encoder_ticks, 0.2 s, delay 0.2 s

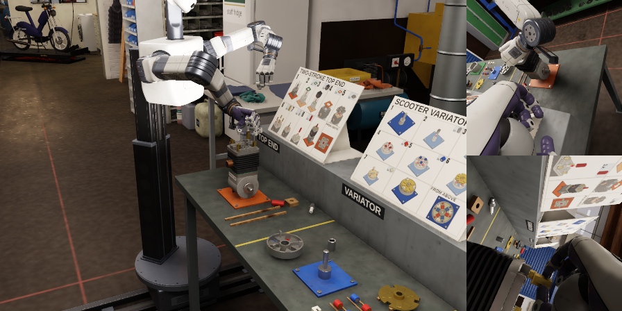R joints 101 26 -131 127 26 -115 63, 501 -239 241, 30 -90 -33, 95 30 3, 2, tips 18 34 106, 19 57 108, 7 44 65, -10 42 58, -22 41 52. L joints 120 63 -112 125 123 -55 -34, 397 155 321, -1 0 -100, -7 100 0, 15, tips 17 -26 106, 17 -68 107, 7 -43 74, -10 -40 66, -22 -40 59. Torso joints 803. Base. Camera 1137 -1717 787, -40 84 -36, 91 43 -1
3200,2347,558,3494,2344,737,2768,2,18,34,106,19,57,108,7,44,65,-10,42,58,-22,41,52,3410,2767,771,3466,3452,1426,1658,15,17,-26,106,17,-68,107,7,-43,74,-10,-40,66,-22,-40,59,803,0,0,2048

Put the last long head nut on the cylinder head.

3200,2350,562,3494,2349,738,2766,0,18,36,105,19,54,107,7,44,67,-10,41,60,-21,40,53,3410,2770,771,3467,3453,1426,1657,15,17,-26,106,17,-68,107,6,-43,74,-10,-40,66,-21,-40,59,803,0,0,2048
